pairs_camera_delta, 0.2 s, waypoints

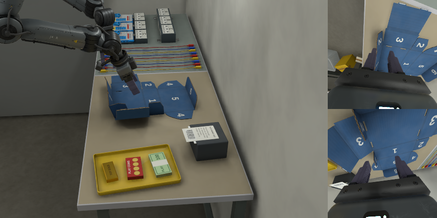R -116 -94 1548, 35 68 65, -17 -63 76, 70. L -240 -190 1720, 3 92 40, 99 -9 14, 34. Base. Camera 913, 0 -83 -56

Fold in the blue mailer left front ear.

R: position x=-3 y=+23 z=+49 rotation rx=-3.9 ry=+0.4 rz=-0.6 | L: position x=-57 y=+10 z=+2 rotation rx=+6.9 ry=-0.9 rz=+0.5 | base forward=+0 left=+0 turn_left=+0.0
